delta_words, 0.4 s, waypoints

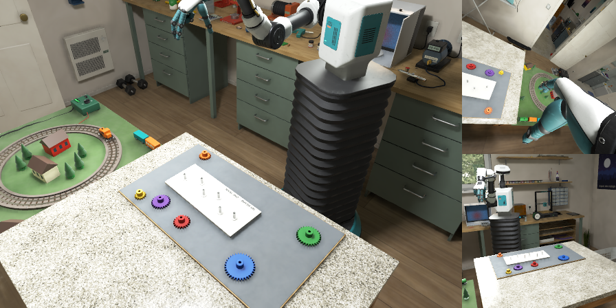R -129 405 1157, 0 100 0, -91 0 -41, 96, tips 15 -12 123, 23 106 124, 6 106 125, -10 40 66, -21 39 60. Base. Camera 869, -1 62 78, 100 2 0

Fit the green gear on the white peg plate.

R up 1t500500500i499500500m499500500r500500500l500500500 B500507537
